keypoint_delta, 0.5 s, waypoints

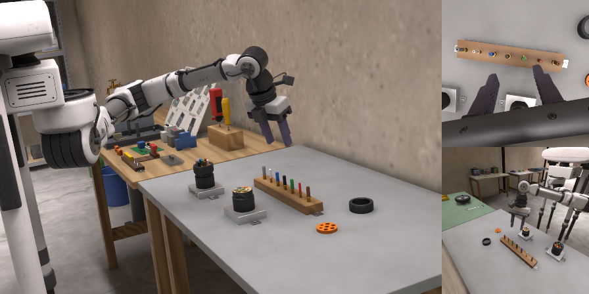R 110 372 1438, 23 95 21, 70 0 -72, 50. Base. Camera 1408, -3 25 97, 99 11 0

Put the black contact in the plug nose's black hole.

R520554538489498505502498520 B500500500
